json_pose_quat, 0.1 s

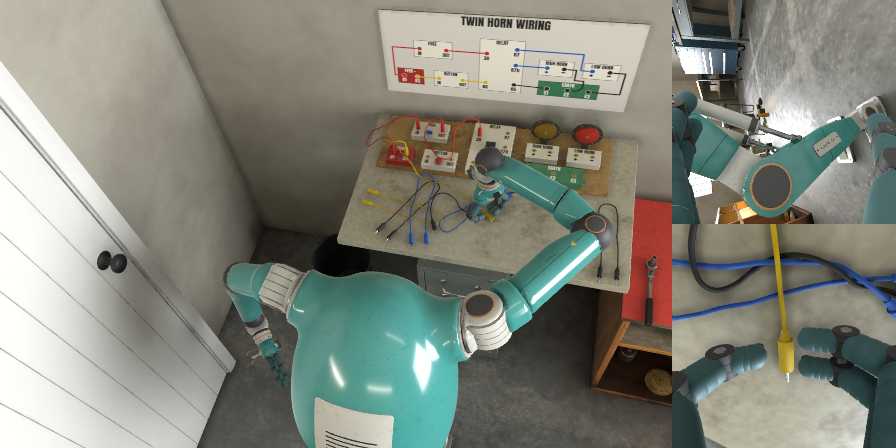R 501 -181 870, 0 -1 -100, 76 -65 1, 21, tips 0 -21 129, 12 17 130, -12 17 131. L 24 370 455, -68 -63 -38, 24 29 -93, 126, tips 0 75 145, 12 -74 147, -12 -74 147. Base. Camera -509 -291 2340, 50 29 -82, 29 -94 -16
{"right": {"position": [0.501, -0.181, 0.870], "rotation": [0.006, 0.909, 0.418, -0.002], "gripper": 0.021, "thumb": [0.000, -0.021, 0.129], "index": [0.012, 0.017, 0.130], "middle": [-0.012, 0.017, 0.131]}, "left": {"position": [0.024, 0.370, 0.455], "rotation": [0.235, -0.315, -0.768, 0.506], "gripper": 0.126, "thumb": [0.000, 0.075, 0.145], "index": [0.012, -0.074, 0.147], "middle": [-0.012, -0.074, 0.147]}, "base": [0.000, 0.000, 0.000]}

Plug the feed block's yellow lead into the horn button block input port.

{"right": {"position": [0.501, -0.181, 0.859], "rotation": [0.007, 0.907, 0.421, -0.002], "gripper": 0.018, "thumb": [0.000, -0.019, 0.128], "index": [0.012, 0.016, 0.130], "middle": [-0.012, 0.016, 0.130]}}
